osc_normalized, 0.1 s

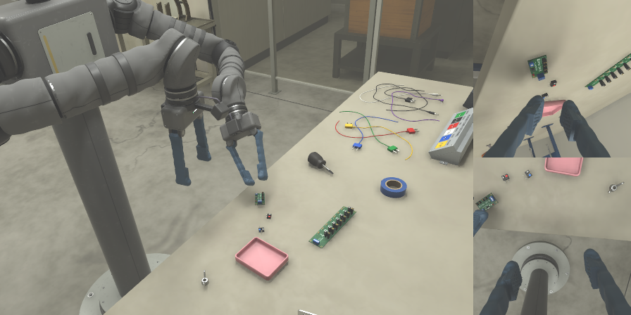R 551 -131 1000, -2 -1 -100, 11 -99 1, 80. L 624 10 891, 55 -54 -64, 83 29 47, 22. Camera 1027 -682 1490, -46 70 -55, 86 49 -9

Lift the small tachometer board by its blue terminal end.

[0.050, 0.072, -0.047, 0.000, 0.000, 0.050, 0.10, -0.030, 0.025, 0.053, 0.107, -0.194, -0.017, 0.64]
